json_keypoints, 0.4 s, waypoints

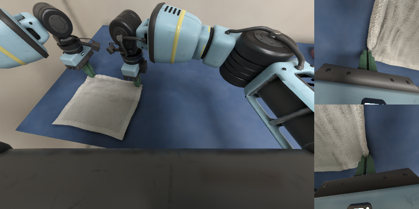R 518 85 17, -3 2 -100, 98 -19 -3, 5. L 570 302 17, -3 1 -100, -98 19 3, 2. Base. Head 0 61. Camera 214 0 373, 48 0 -87, 0 -100 0
{"right": {"points": [521.5, 82.2, 136.8, 506.0, 86.9, 17.3, 530.2, 82.2, 16.5]}, "left": {"points": [573.4, 301.5, 136.8, 559.0, 304.3, 17.2, 581.0, 299.9, 16.6]}, "base": [0.0, 0.0, 0.000], "head": [0.001, 1.065]}

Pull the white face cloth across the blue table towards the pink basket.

{"right": {"points": [522.3, 80.3, 179.6, 505.9, 84.8, 60.1, 531.2, 80.0, 59.2]}, "left": {"points": [574.5, 302.4, 180.2, 560.9, 304.3, 60.6, 580.5, 300.5, 60.0]}, "base": [0.1, 0.1, 0.000]}
